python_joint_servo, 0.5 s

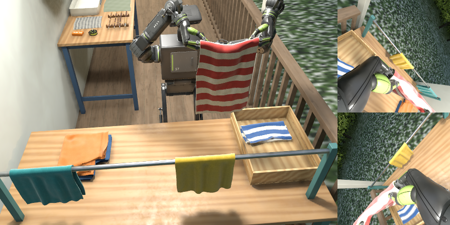R joints 125 7 -52 60 76 -93 136, 513 55 1463, 35 89 -28, 69 -45 -57, 0, tips 15 40 125, 22 51 126, 2 46 125, -12 46 121, -28 49 109. L joints 123 39 -47 58 87 -103 106, 514 257 1460, 34 -89 -29, -68 -45 58, 0, tips 15 -38 125, 22 -48 125, 3 -47 125, -12 -47 122, -28 -49 109. Torso joints 390. Base. Camera 1694 -155 2119, -75 2 -66, 6 100 -3
right.servo_j([2.174, 0.126, -0.904, 1.052, 1.321, -1.617, 2.365])
right.gripper.move(0.000)
right.move_thumb(0.015, 0.040, 0.125)
right.move_index(0.022, 0.051, 0.126)
right.move_middle(0.002, 0.046, 0.125)
right.move_ring(-0.012, 0.046, 0.121)
right.move_little(-0.028, 0.049, 0.109)
left.servo_j([2.145, 0.684, -0.822, 1.010, 1.522, -1.792, 1.852])
left.gripper.move(0.000)
left.move_thumb(0.015, -0.038, 0.125)
left.move_index(0.022, -0.048, 0.125)
left.move_middle(0.003, -0.047, 0.125)
left.move_ring(-0.012, -0.047, 0.122)
left.move_little(-0.028, -0.049, 0.109)
torso.move(0.390)
base.move(0.000, 0.000, 0.000)

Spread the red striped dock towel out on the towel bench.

right.servo_j([2.173, 0.116, -0.908, 1.038, 1.319, -1.612, 2.359])
right.move_thumb(0.021, 0.080, 0.102)
right.move_index(0.019, 0.028, 0.114)
right.move_middle(0.006, 0.037, 0.120)
left.servo_j([2.142, 0.685, -0.822, 1.000, 1.521, -1.789, 1.843])
left.move_thumb(0.021, -0.078, 0.103)
left.move_index(0.018, -0.026, 0.114)
left.move_middle(0.006, -0.036, 0.119)
left.move_ring(-0.012, -0.048, 0.122)
base.move(-0.053, -0.101, -0.001)
